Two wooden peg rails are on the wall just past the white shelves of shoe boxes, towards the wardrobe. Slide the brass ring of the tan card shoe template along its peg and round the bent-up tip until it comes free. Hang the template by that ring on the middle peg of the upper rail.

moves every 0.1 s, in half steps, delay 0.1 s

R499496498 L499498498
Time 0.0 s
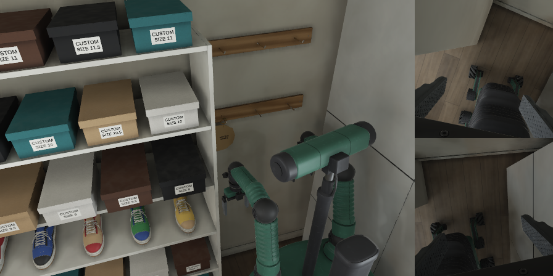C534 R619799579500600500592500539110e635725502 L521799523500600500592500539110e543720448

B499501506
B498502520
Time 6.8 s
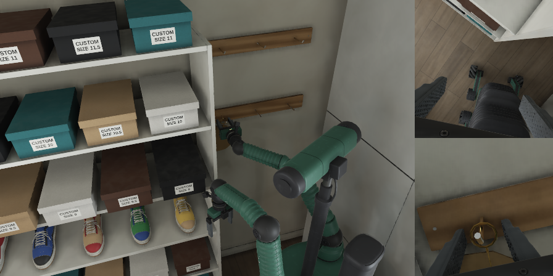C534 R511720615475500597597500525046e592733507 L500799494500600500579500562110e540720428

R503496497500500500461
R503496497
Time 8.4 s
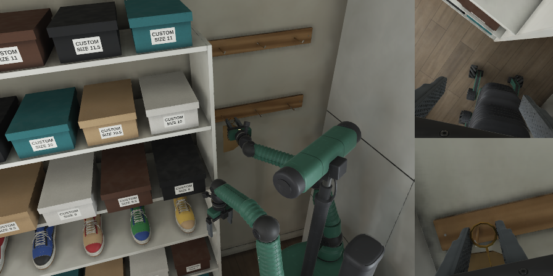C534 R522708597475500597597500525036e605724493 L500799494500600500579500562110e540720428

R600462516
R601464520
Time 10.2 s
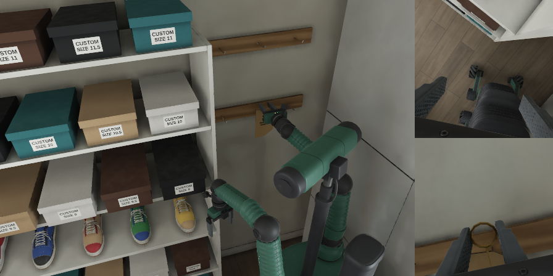C534 R564694607475500597597500525036e623719480 L501799494500600500579500562110e540720428

hold
R501494497 L501496497
R501488497e497492499 L501490497e498492501
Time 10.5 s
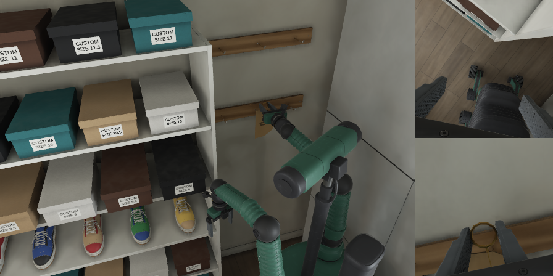C534 R564694607475500597597500525036e623719480 L501799494500600500579500562110e540720428

R501478497e497482499 L501480497e499482503
R503470497e500472500 L502470499e499472503
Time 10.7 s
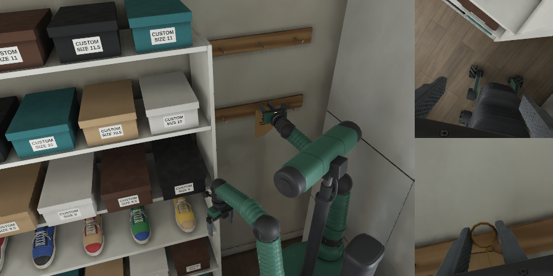C534 R564693607475500597597500525036e623719480 L501798494500600500579500562110e540720428

R501462496e500464500 L502462499e499464503
R501454497e501458502 L499454498e499458503
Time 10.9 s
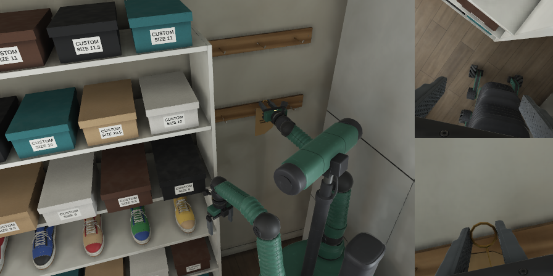C534 R564690607475500597597500525036e623716480 L501795494500600500579500562110e540717428

R501446497e499456503 L501446497e500456500
R501442497e497456505 L501442497e500456500
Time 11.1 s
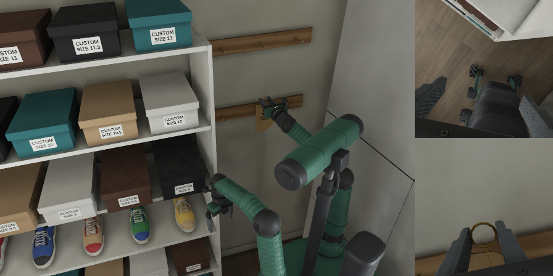C534 R564685607475500597597500525036e623712480 L501790494500600500579500562110e540713428

R503446497e499456503 L499448498e500456500
R501450496e499456503 L501452497e499456503
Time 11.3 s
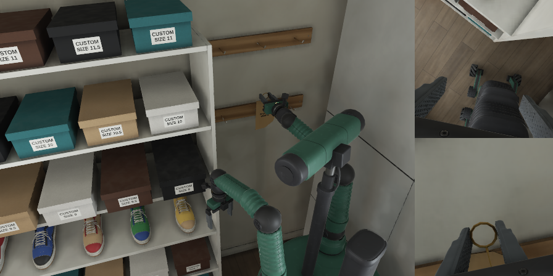C534 R564679607475500597597500525036e623707480 L501784494500600500579500562110e541708428

R501452497e498456501 L501454497e499458503
R501454497e500458500 L501456497e499458503
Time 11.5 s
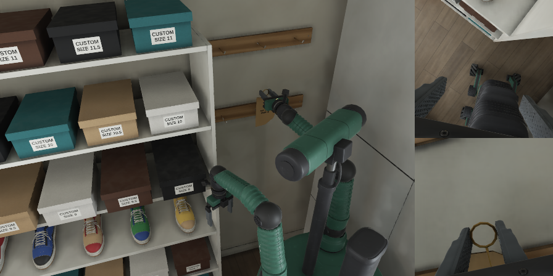C534 R564674607475500597597500525036e623702480 L501779494500600500579500562110e541703428

R501454497e501458502 L501456497e499458503
R501452497e501458502 L501454497e498458501
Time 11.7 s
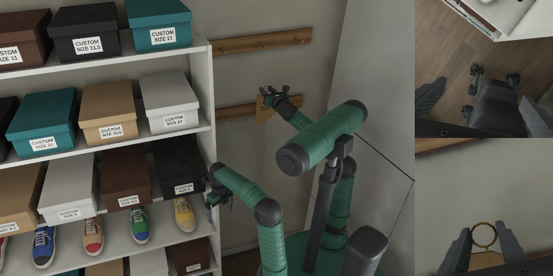C534 R564670607475500597597500525036e622698480 L501775494500600500579500562110e541699428

R501454497e498458501 L501456497e498458501
R501458497e500458500 L499458498e499458503
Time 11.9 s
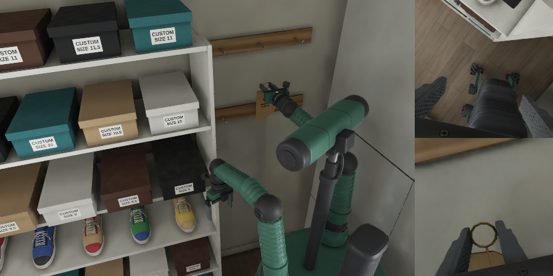C534 R564664607475500597597500525036e622691480 L501769494500600500579500562110e540692428

R501454497e500458500 L501456497e499458503
R501454496e500458500 L502454499e499458503
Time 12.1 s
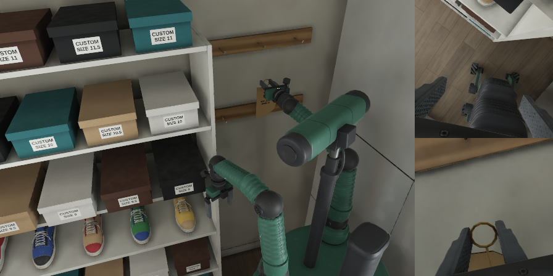C534 R564661607475500597597500525036e622689480 L500766494500600500579500562110e540690428

R503456497e500458500 L501456497e499458503
R501454497e500458500 L501456497e499458503
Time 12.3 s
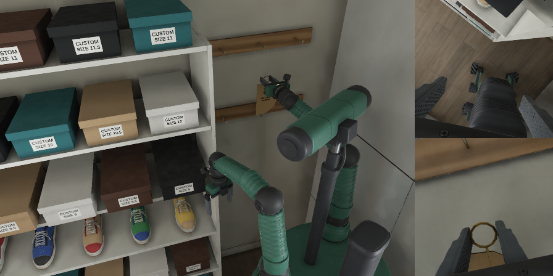C534 R564655607475500597597500525036e623682480 L501761495500600500579500562110e540683428

R501452497e499458503 L501454497e500458500
R501456497e500458500 L499456498e498458501
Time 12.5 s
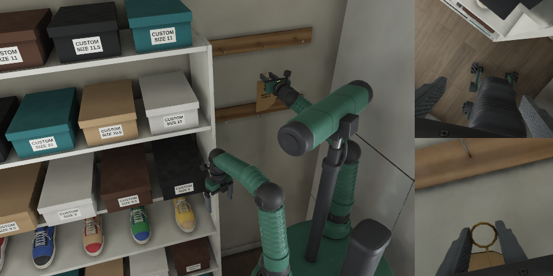C534 R564652607475500597597500525036e622680480 L501757494500600500579500562110e540681428

R501456496e500458500 L501456497e499458503
R501454497e500458500 L501456497e499458503
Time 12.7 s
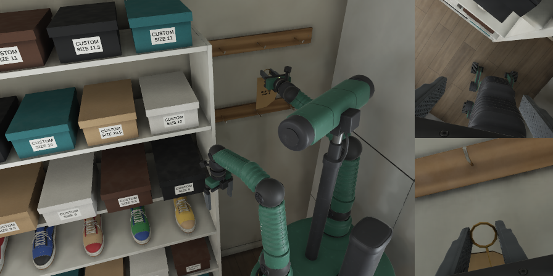C534 R564647607475500597597500525036e623673480 L500752494500600500579500562110e540674428

R501452497e499458503 L501454497e501458502
R501454497e501458502 L501454497e499458503
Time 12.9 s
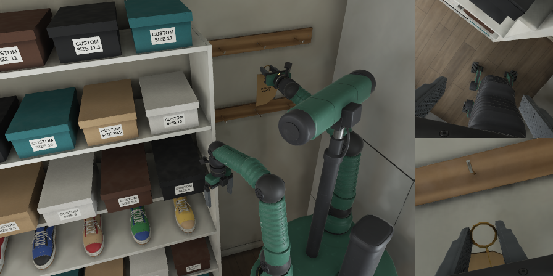C534 R564643607475500597597500525036e622671480 L500748494500600500579500562110e541672428

R501456496e500458500 L501456497e498458501
R501456496e500458500 L501456497e498458501
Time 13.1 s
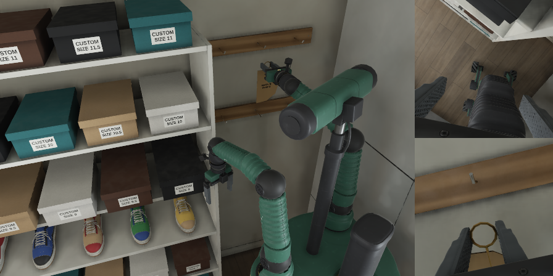C534 R564639607475500597597500525036e623667480 L501744495500600500579500562110e541668428

R503454497e500458500 L501456497e499458503
R501456497e500458500 L501458497e499458503
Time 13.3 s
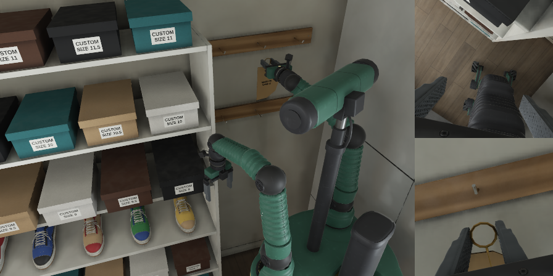C534 R564634607475500597597500525036e623662480 L501739494500600500579500562110e540663428

R501462497e501458497 L501464497e499458503
R501472497e501462497 L501472497e499464503
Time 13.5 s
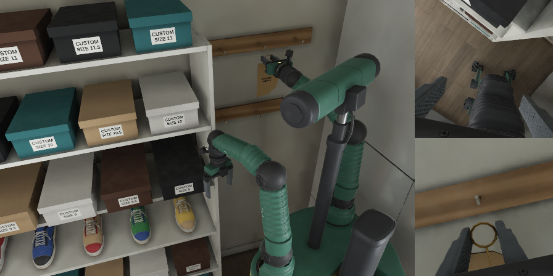C534 R564630607475500597597500525036e623658480 L501735494500600500579500562110e540659428

R501480497e501476497 L501480497e499476503
hold
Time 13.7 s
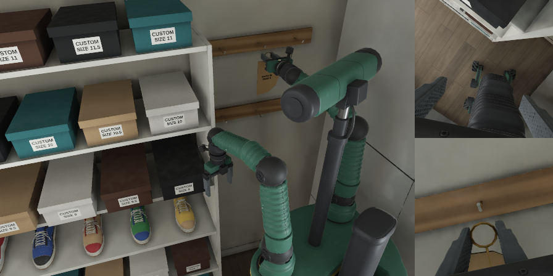C534 R564628607475500597597500525036e623653480 L501733494500600500579500562110e540655428

hold
hold
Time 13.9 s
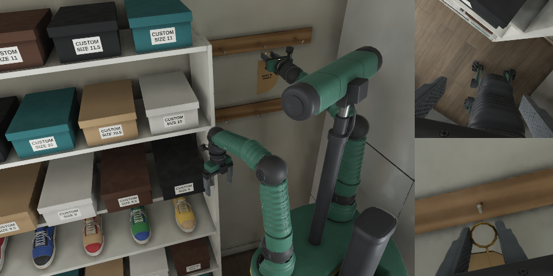C534 R564627607475500597597500525036e623652480 L501733494500600500579500562110e540653428

hold
hold
R500476500
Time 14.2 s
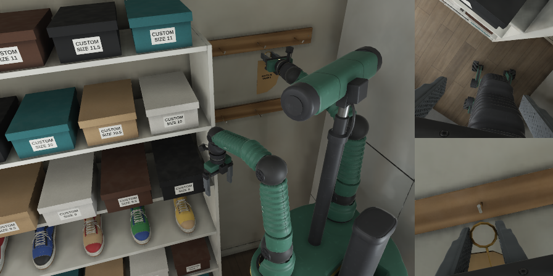C534 R564627607475500597597500525036e623652480 L501733494500600500579500562110e540653428

R498460507503500501500
R497458516
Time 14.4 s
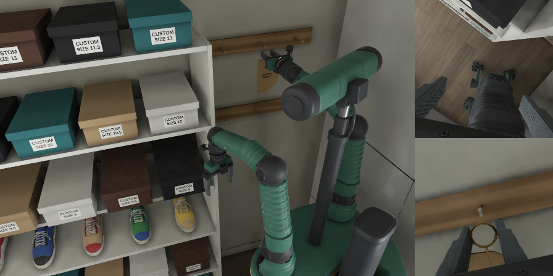C534 R564625608475500597597500525036e622652480 L501732494500600500579500562110e540653428

R495466525
R495476529
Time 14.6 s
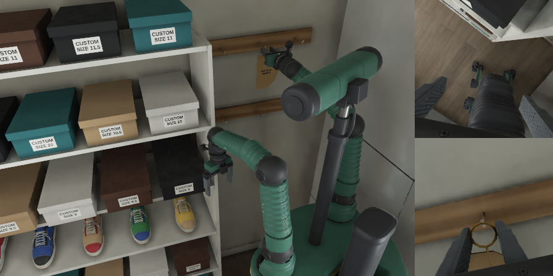C534 R563621610475500597597500525036e621653483 L501732494500600500579500562110e540653428

R494488533
R493500538
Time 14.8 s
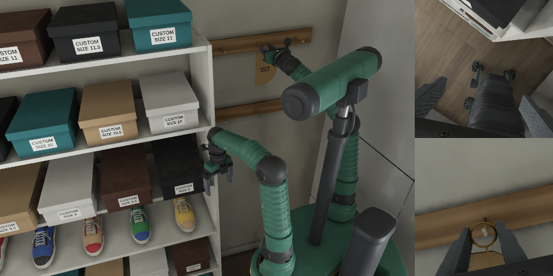C534 R562620613475500597597500525036e619653487 L501732494500600500579500562110e540653428

R492508540
R491508543
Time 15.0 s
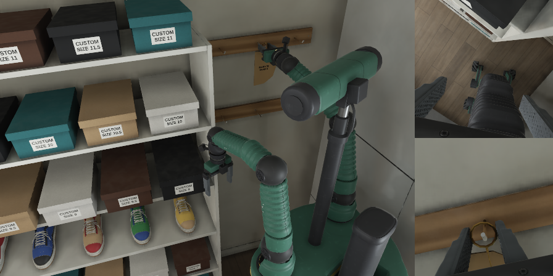C534 R562620618475500597597500525036e617654491 L501732494500600500579500562110e541653428

R490506541
R490506535
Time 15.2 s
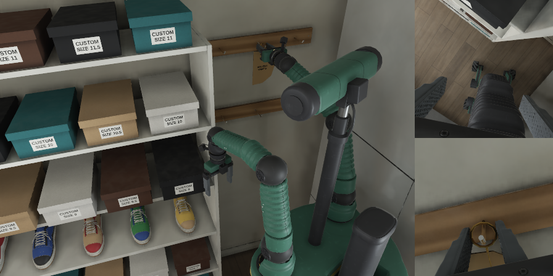C534 R560622623475500597597500525036e615655495 L501732494500600500579500562110e541653428

R493506525
R498506513
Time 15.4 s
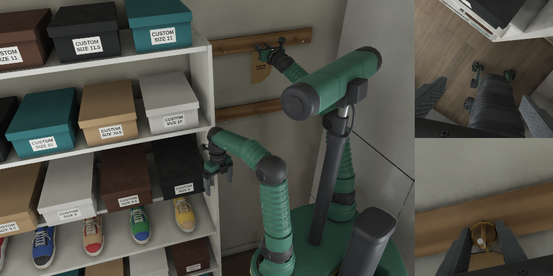C534 R559623627475500597597500525036e613656499 L501732495500600500579500562110e541653428

R501508502 L501496497
hold
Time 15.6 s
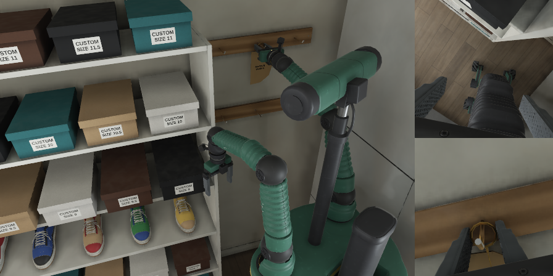C534 R559624628475499597597500525036e612657501 L501732495500600500579500562110e541653428

R501500496
hold
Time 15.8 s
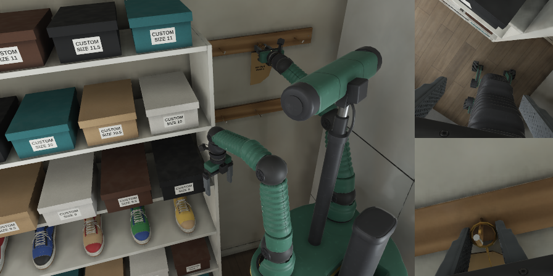C534 R559625628475499597597500525036e613657500 L501732495500600500579500562110e540653428

hold
R501496496500500500530
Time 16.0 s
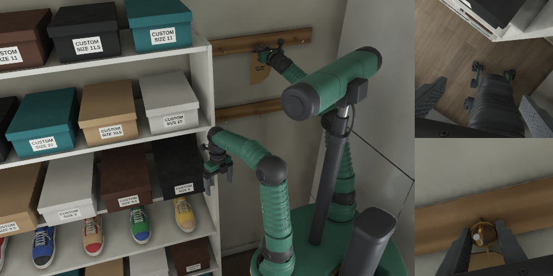C534 R559625628475499597597500525036e612657501 L501732495500600500579500562110e540653428

R501496491
R506496473
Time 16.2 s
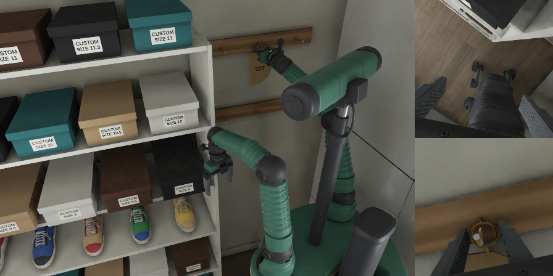C534 R559625628475499597597500525052e612657500 L501732495500600500579500562110e540653428

R513496454
R520494431
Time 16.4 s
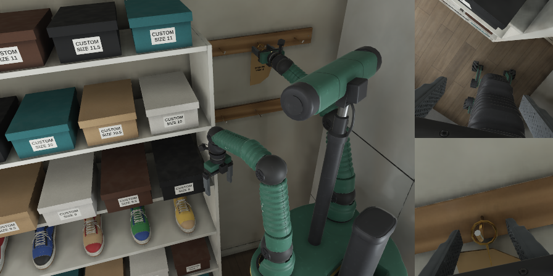C534 R559625626475499597597500525066e613656498 L501732495500600500579500562110e540653428

R523494413
R524496404
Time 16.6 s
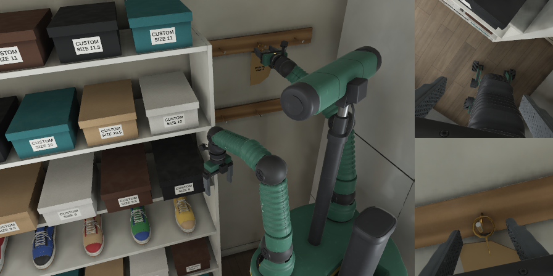C534 R562625618475499597597500525066e616654492 L501732495500600500579500562110e540653428

R525498406
R520498424
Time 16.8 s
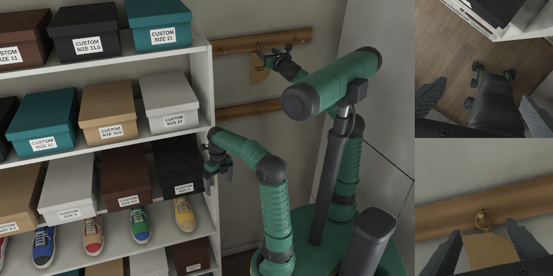C534 R564624608475498597597500525066e621653483 L501732494500600500579500562110e540653428

R514498445
R506500473
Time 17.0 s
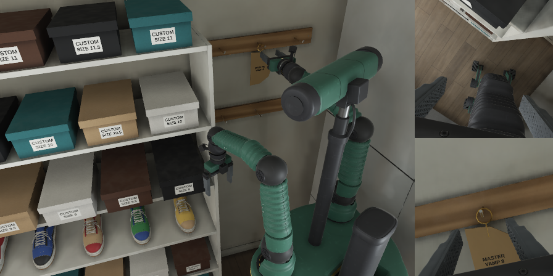C534 R566624601475498597597500525066e625652476 L501732494500600500579500562110e540653428

R501500491
hold
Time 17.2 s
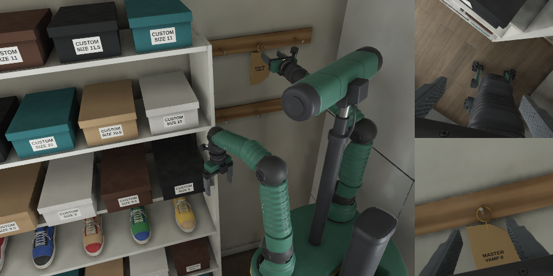C534 R566624599475499597597500525066e627652473 L501732494500600500579500562110e540653428

hold
R503496497
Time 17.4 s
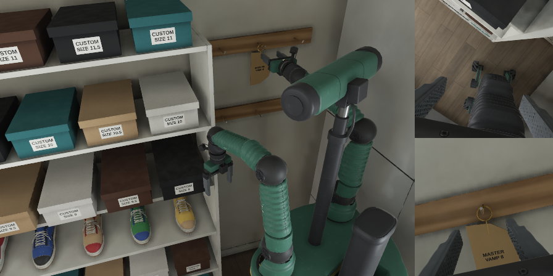C534 R566625599475499597597500525066e627652474 L500732495500600500579500562110e540653428

hold
hold
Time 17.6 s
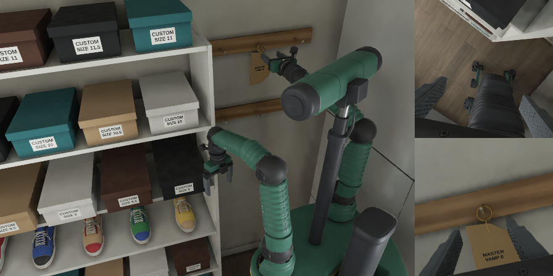C534 R566625599475499597597500525066e627652474 L500732495500600500579500562110e540653428

L501498497
hold
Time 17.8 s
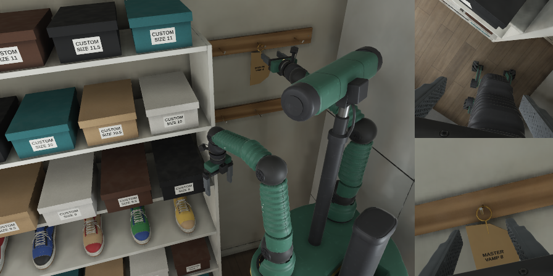C534 R566625599475499597597500525066e627652473 L501732494500600500579500562110e540653428

hold
hold
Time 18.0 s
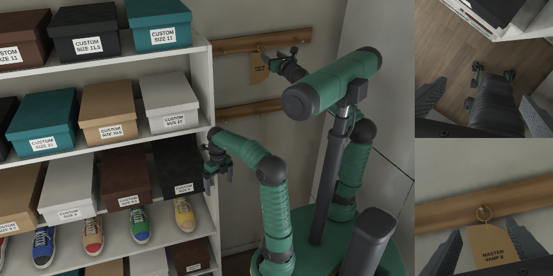C534 R566625599475499597597500525066e627652473 L501732495500600500579500562110e540653428

hold
hold
